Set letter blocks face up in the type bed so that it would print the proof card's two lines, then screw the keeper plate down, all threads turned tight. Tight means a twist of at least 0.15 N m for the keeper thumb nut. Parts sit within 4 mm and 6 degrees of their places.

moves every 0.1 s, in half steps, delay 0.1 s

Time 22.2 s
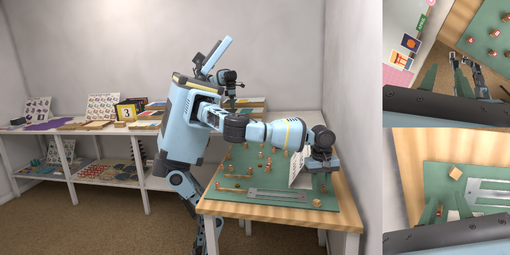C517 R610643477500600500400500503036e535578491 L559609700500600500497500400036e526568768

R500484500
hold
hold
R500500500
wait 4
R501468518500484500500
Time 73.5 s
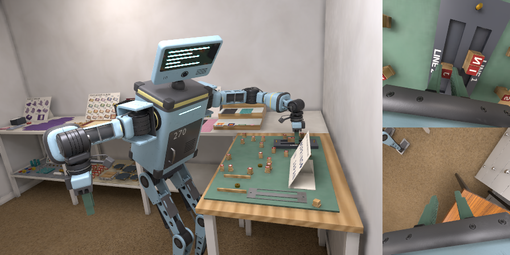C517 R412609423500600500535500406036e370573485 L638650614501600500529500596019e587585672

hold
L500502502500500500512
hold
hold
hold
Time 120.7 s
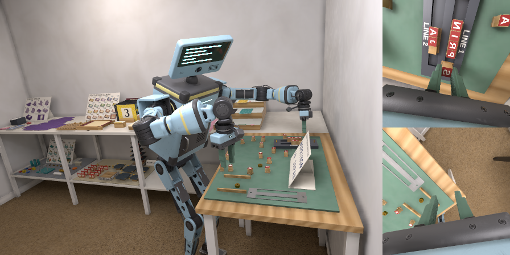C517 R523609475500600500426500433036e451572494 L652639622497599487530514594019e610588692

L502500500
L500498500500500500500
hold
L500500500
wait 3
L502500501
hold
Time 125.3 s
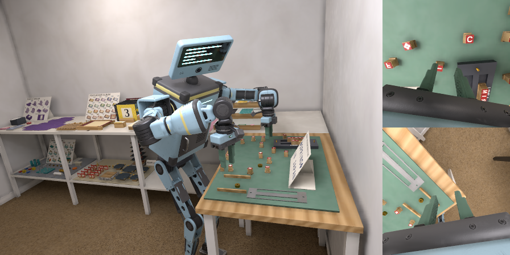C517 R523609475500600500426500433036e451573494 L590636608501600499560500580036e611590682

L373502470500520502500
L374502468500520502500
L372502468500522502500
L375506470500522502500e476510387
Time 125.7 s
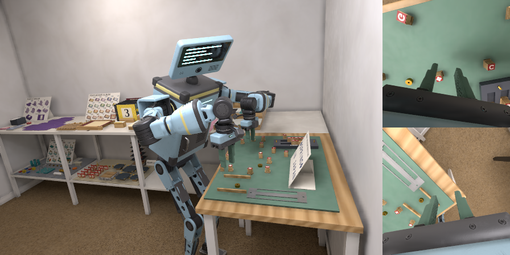C517 R523609475500600500426500433036e451573494 L562637601501600500572500569036e609594661

L379514471500520502500e469490386
L392518473500518500500e468488397
L417520480500514500500
L448516488500508502500
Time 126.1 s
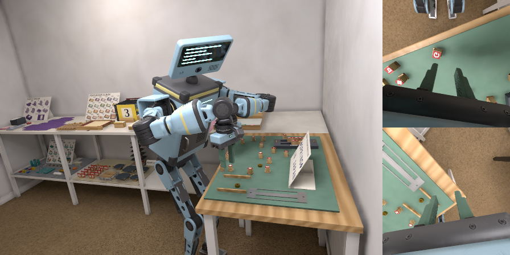C517 R523609475500600500426500433036e451572494 L539640595501600500581499559036e602594639

L481506497
L498500499
L500500500
hold
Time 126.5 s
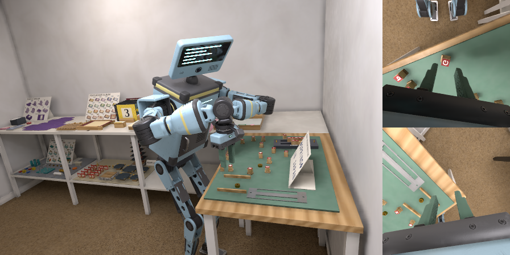C517 R523609475500600500426500433036e451572494 L537641595500600500582500558036e601595637

L498514500500500500497
L497540503500500500497
L497554503
L499554502
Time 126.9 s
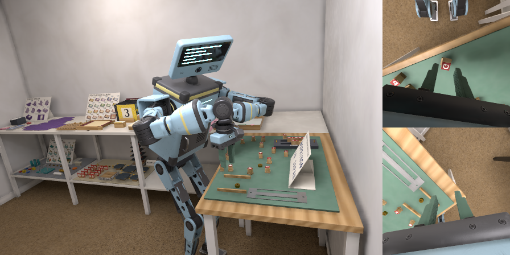C517 R523609475500600500426500433036e451572494 L536648595500600500582500558033e600599638

L500538500
L500518500
hold
hold
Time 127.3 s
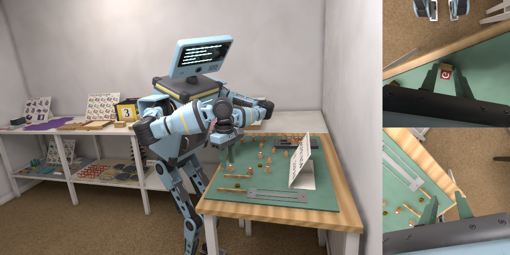C517 R523609475500600500426500433036e451572494 L536653595500600500582500558033e600602639

L500500500500500500467
hold
hold
hold
hold
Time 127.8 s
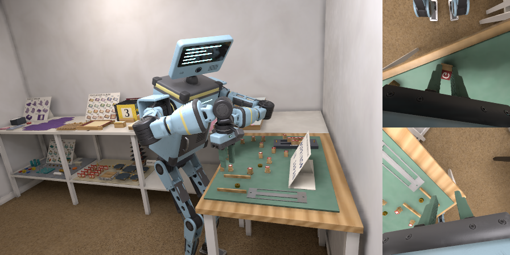C517 R523609475500600500426500433036e451572494 L536653595500600500582500558019e600602639

hold
L500466500
L505432503500498500500
L530422511500494500500
L559432522498488500500
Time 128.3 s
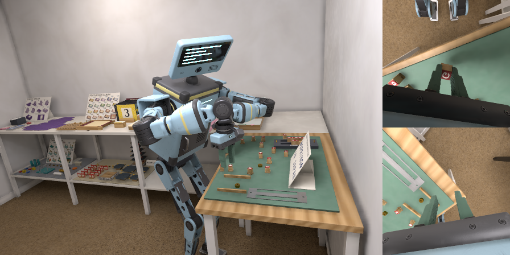C517 R523609475500600500426500433036e451572494 L539642596500600500580500559019e602596639

L589458535496482501500e545464598
L608486543496476501500e543478629
L615500545495474503500e529488641
L615502545495476503500e514488639
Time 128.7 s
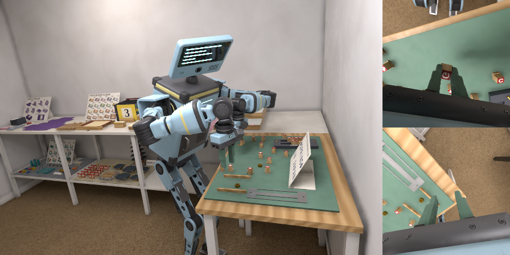C517 R523609475500600500426500433036e451572494 L561636605499600496569504572019e611590666

L614500543496476501500e504486629
L616498543496476501500
L616500545494476501500
L616500545494474501500
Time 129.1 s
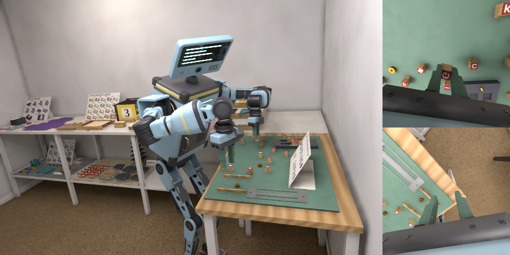C517 R523609475500600500426500433036e451572494 L586636615498600492555508583019e610587693

L616500545497474503500
L616500545497476503500
L614506543497476503500
L607512541497476503500
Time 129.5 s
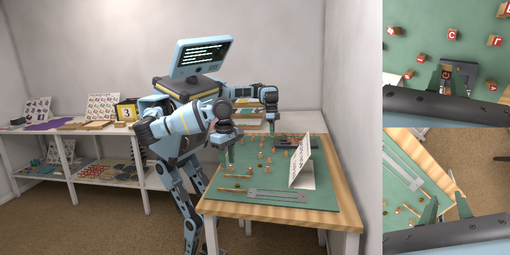C517 R523609475500600500426500433036e451572494 L612637625497599489538512592019e605585707

L584516532496482501500e490490525
L557516523496488501500e495494512
L532508511
L513504503500496500500
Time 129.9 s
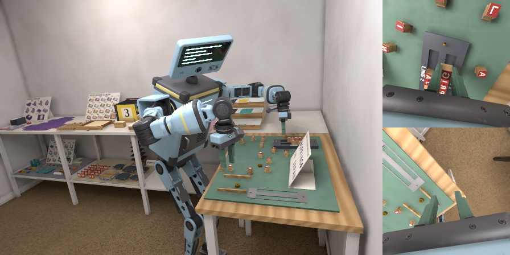C517 R523609475500600500426500433036e451572494 L625640630496599486529514595019e604584711

hold
L500500500
hold
hold
L498510500500500498500
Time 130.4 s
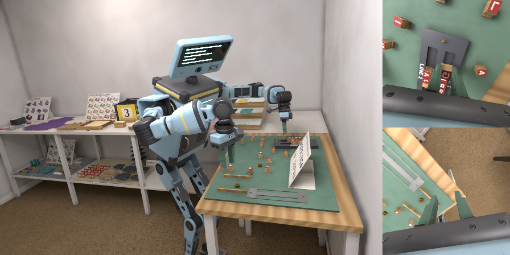C517 R523609475500600500426500433036e451572494 L626640630497599486528514595019e604584711

L498520500
L500528500
L500532500
L500532500
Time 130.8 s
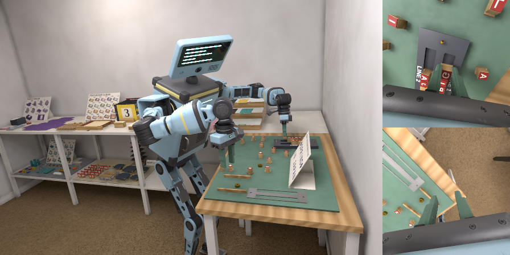C517 R523609475500600500426500433036e451572494 L626646630497599486528514595019e603586711

L500524500
L501514504
L503506505502500500500
L505504503509500496500
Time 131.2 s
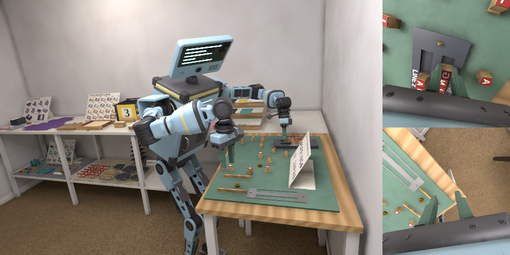C517 R523609475500600500426500433036e451572494 L626649630497599486528514595019e603587711

L506508499519500493500
L506510499519500495500
L504510501516500496500
hold
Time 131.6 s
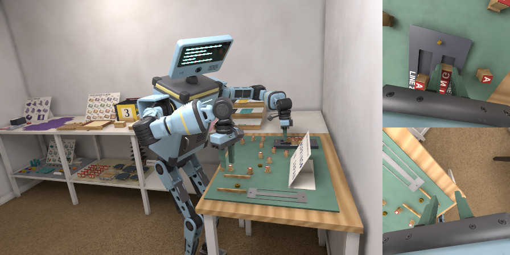C517 R523609475500600500426500433036e451572494 L627650630501600498528501596019e606588705

hold
hold
L500504502500500500512
hold
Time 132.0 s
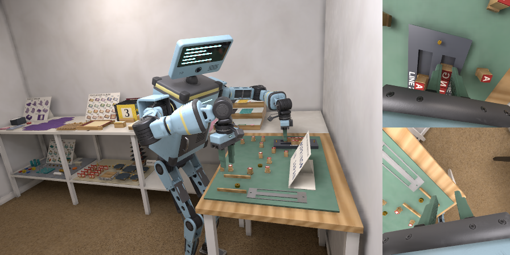C517 R523609475500600500426500433036e451572494 L627651630502600499528500596029e606588705

hold
hold
hold
L500498500
L500492500
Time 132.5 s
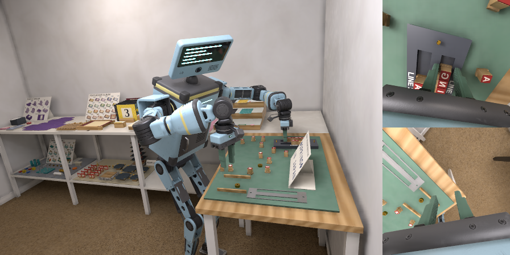C517 R523609475500600500426500433036e451572494 L627651630502600499528500596031e606588705

L500462500
L492434494500498500505
L466432469
L432450443502496501500e517488454
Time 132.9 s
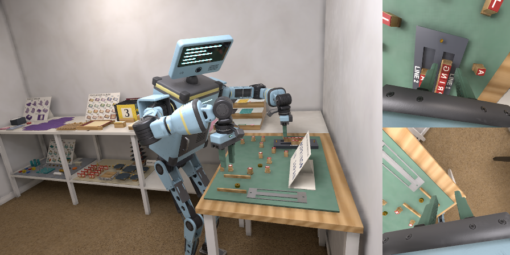C517 R523609475500600500426500433036e451572494 L623640627502600499527501596036e607586703

L413474425502496501500e522496433
L405492417500494502500
L400502416500494502500
L401500418500494502500
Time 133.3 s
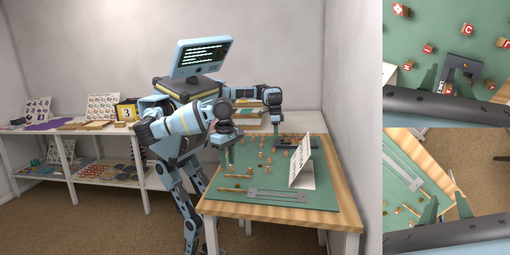C517 R523609475500600500426500433036e451573494 L603636610501600500523500597036e611587686

L403510419500494502500
L408518422500496502500
L424522437500496502500e493514415
L445518454
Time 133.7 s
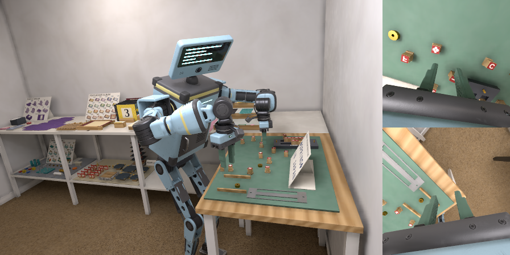C517 R523609475500600500426500433036e451573494 L583640593500600501520499598036e611591665

L471510476
hold
hold
hold
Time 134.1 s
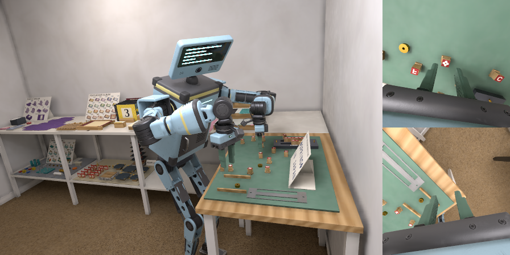C517 R523609475500600500426500433036e451573494 L580641591500600500519500598036e610592661

L500526498
L498552499
L498556499
L500546500
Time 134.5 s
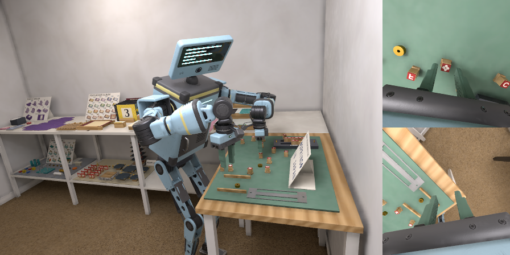C517 R523609475500600500426500433036e451573494 L580649590500600500519500598036e609596661

L498528500
hold
L500500500
L500500500500500500464
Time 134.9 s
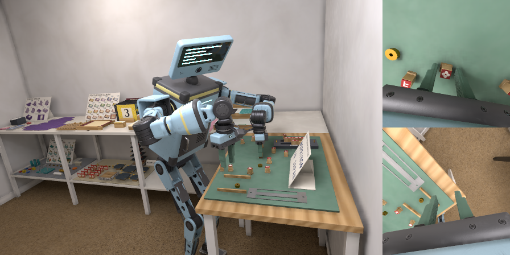C517 R523609475500600500426500433036e451573494 L579653590500600500519500598036e609598662

hold
hold
hold
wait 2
L500464500
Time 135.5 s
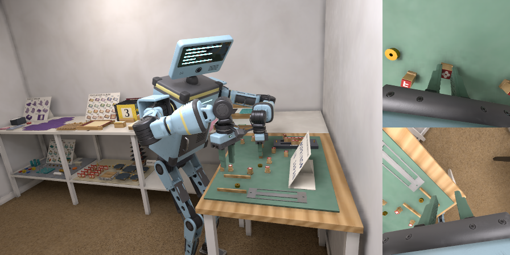C517 R523609475500600500426500433036e451573494 L579653590500600500519500598019e609598662

L505430505
L527422526496502499500
L550436551493504498500
L572462573493504498500
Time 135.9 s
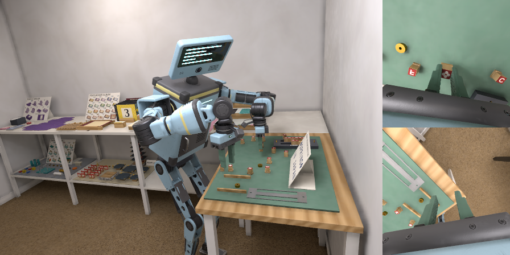C517 R523609475500600500426500433036e451573494 L583640594501600498520502598019e611590670

L585488586493506496500e498476624
L591498591491506496500
L590500589491504496500
L589506591490504494500
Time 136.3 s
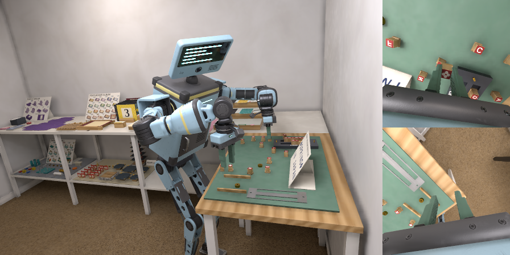C517 R523609475500600500426500433036e451572494 L602636613503600491524508597019e609586697

L585508586490504494500
L568512567493504496500
L549514547495504497500
L527510524
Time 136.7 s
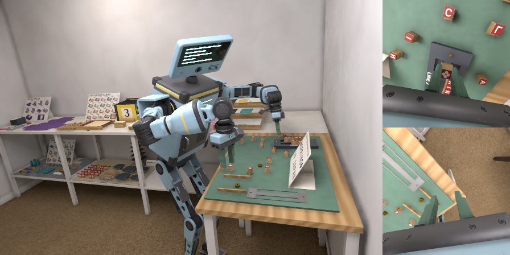C517 R523609476500600500426500433036e451572494 L618639629506599485528513595019e602584714

L511504510
hold
hold
hold
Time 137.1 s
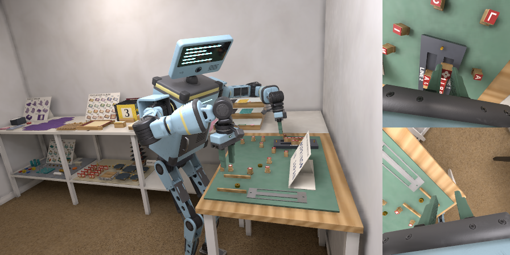C517 R523609475500600500426500433036e451572494 L621639632506599484528513595019e601584715

L500510500498500500500
L500522500
L500530500
L500530498
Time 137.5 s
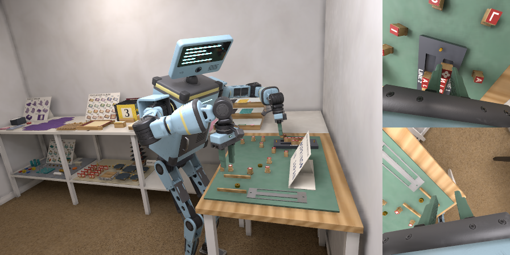C517 R523609475500600500426500433036e451572494 L621644632506598484528514595019e601585716

L505524497
L510516498
L508512498
L502510500500498498500
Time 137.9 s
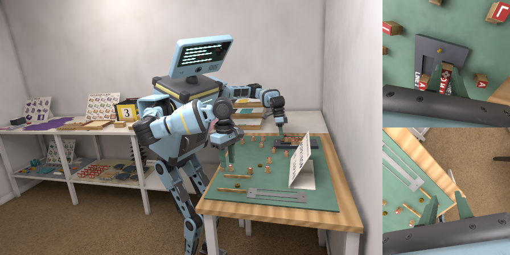C517 R523609475500600500426500433036e451572494 L622648631506598484528514595019e601586715

L496508501
L493504504500500500500
L495502505500502502500
L501504504503500505500
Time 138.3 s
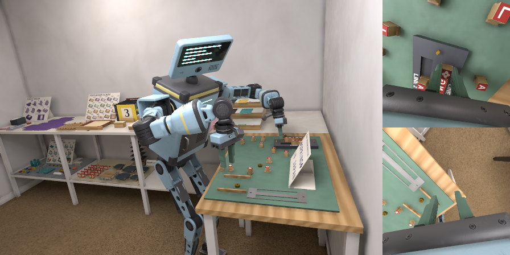C517 R523609475500600500426500433036e451572494 L622649631507598483528514595019e601587715

L502508501514500507500e515500476
L504510499522500507500
L506510499521500503500
L504508499515500500500
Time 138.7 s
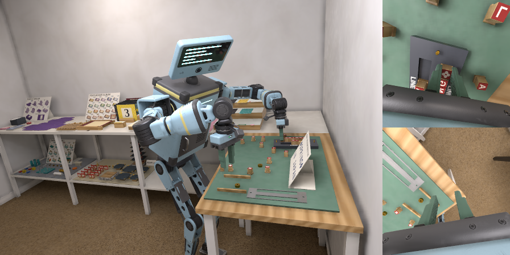C517 R523609475500600500426500433036e451573494 L622650631502600496528503596019e605587708

L504508499508500500500
hold
L502506501
hold
L502506501500500498512
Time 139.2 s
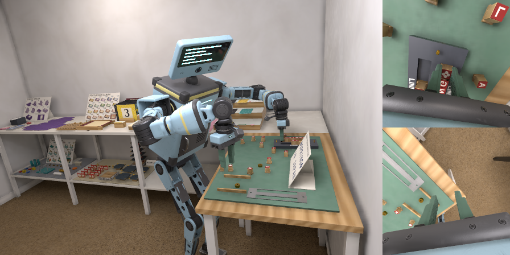C517 R523609475500600500426500433036e451573494 L622650631501600500528500596019e605588706

hold
hold
hold
hold
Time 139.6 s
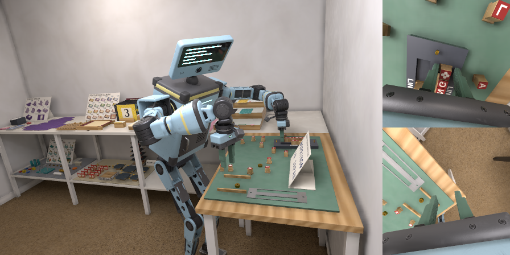C517 R523609475500600500426500433036e451573494 L622651631502600500528500596031e605588706

L500498500
L500490500
L500458498
L492428492500500500505
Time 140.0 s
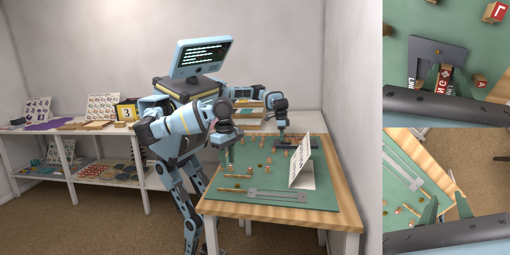C517 R523609475500600500426500433036e451573494 L622647631502600500528500596031e605587707

L458434465500502502500
L420458436500506502500
L401482418500508502500
L396494413500508500500e522508408
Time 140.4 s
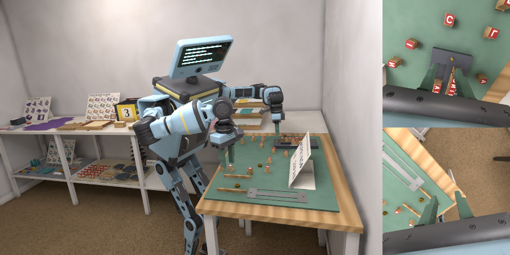C517 R523609475500600500426500433036e451573494 L608636619502600499531500595036e609586696

L394500413500508500500e517510395
L394500413500508502500e511512386
L392502414500510502500e502514378
L393500411500510502500e493512372
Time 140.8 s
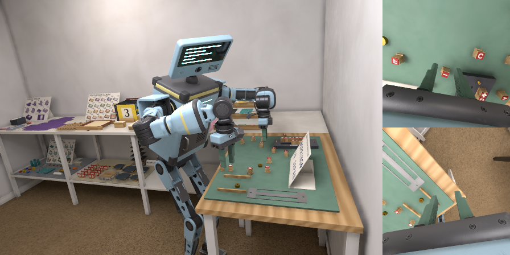C517 R523609475500600500426500433036e451572494 L584636600502600500537500593036e611589671

L394500413500508502500
L393500411500508502500
L394500413500508500500
L394502413498508500500
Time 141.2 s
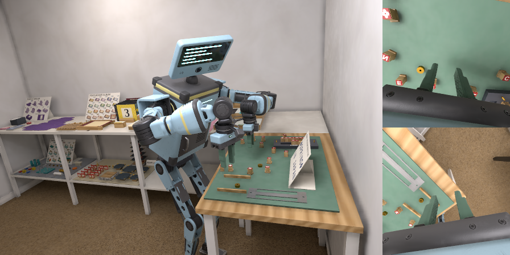C517 R523609475500600500426500433036e451572494 L560636580501600500543499590036e604591642

L396508415499508502500
L398516416500508502500
L419520432500506500500
L442520451498504500500
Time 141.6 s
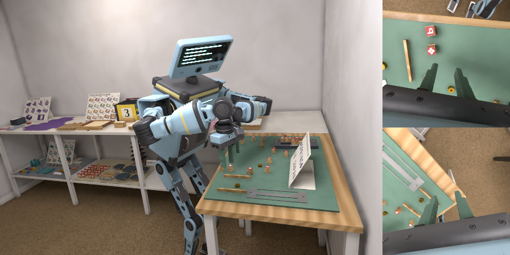C517 R523609475500600500426500433036e451572494 L539639563501600501548499588036e590593620

L469512475
L492504494498502500500
hold
hold
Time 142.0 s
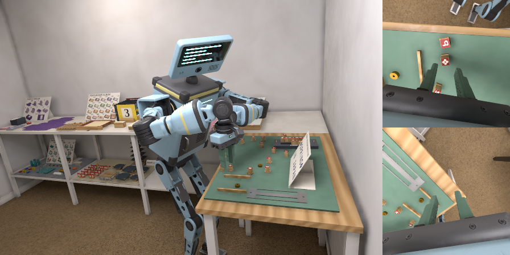C517 R523609475500600500426500433036e451572494 L535641560500600500549500587036e587593617

L500490498500528500500
L498482499500558500500
L498480499500580500500
L498484499500594500500
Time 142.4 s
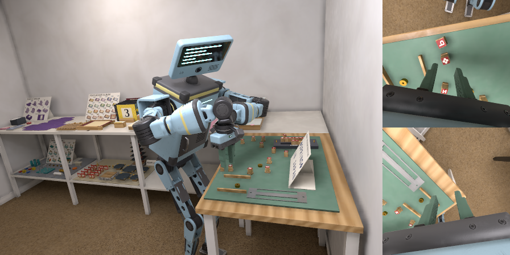C517 R523609475500600500426500433036e451572494 L535638560500600500578500563036e587590616

L499498496500600500500
L499514496500596500500
L499520496500580500500
L500518498498560500500
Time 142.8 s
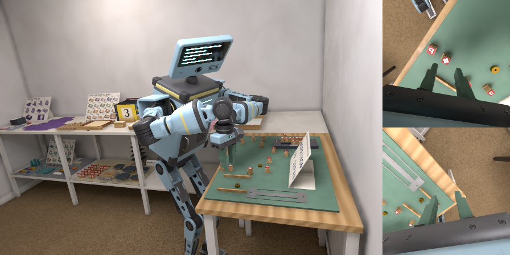C517 R523609475500600500426500433036e451572494 L535640559500600500600500498036e586589615

L498512500498532500500
L500504500500510500500
L500500500
hold
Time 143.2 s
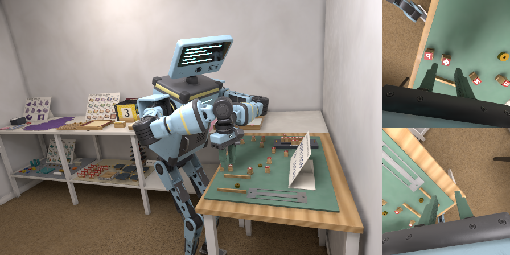C517 R523609475500600500426500433036e451572494 L534641559500600500599500483036e587589616

L500504500
L500526500
L498550500
L498556500
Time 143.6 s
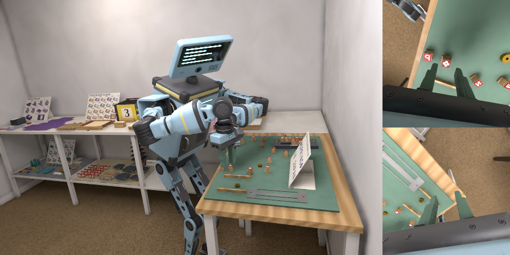C517 R523609475500600500426500433036e451572494 L534647559500600500599500483036e586592616

L500546500
L500526500
L500508500
hold
